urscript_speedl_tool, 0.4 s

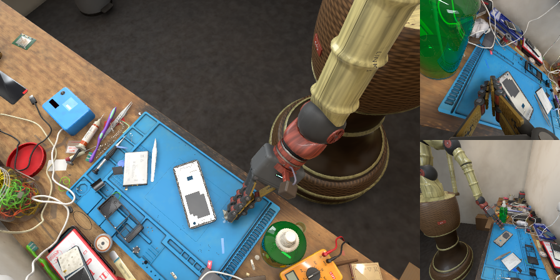R -11 685 147, -59 69 -42, -81 -52 28, 2. Camera 1475, -9 90 43, 99 10 0

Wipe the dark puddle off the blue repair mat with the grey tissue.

speedl(in_tool([0.013, 0.009, 0.018, 0.00, 0.00, 0.00]), a=5)
rq_move(245)
